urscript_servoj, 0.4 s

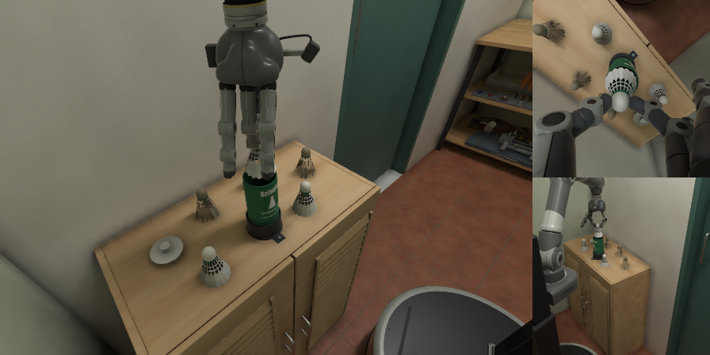R joints -20 29 -3 87 -20 76 -120, 627 176 257, 0 -1 -100, -42 91 -1, 20, tips 0 -24 176, 30 100 175, 0 19 178, -30 100 175. Torso joints 763. Camera 375 523 515, 43 -63 -65, -85 -53 -6
servoj([-0.3453, 0.5070, -0.0579, 1.5097, -0.3497, 1.3316, -2.0899])
rq_move(222)
set_thumb([0.000, -0.024, 0.176])
set_index([0.030, 0.100, 0.175])
set_middle([0.000, 0.019, 0.178])
set_ring([-0.030, 0.100, 0.175])
set_torso([0.763])

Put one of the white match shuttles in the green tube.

servoj([-0.3481, 0.5147, -0.0542, 1.5055, -0.3440, 1.3206, -2.0830])
rq_move(246)
set_thumb([0.000, -0.014, 0.173])
set_index([0.030, 0.099, 0.175])
set_middle([0.000, 0.005, 0.173])
set_ring([-0.030, 0.099, 0.175])
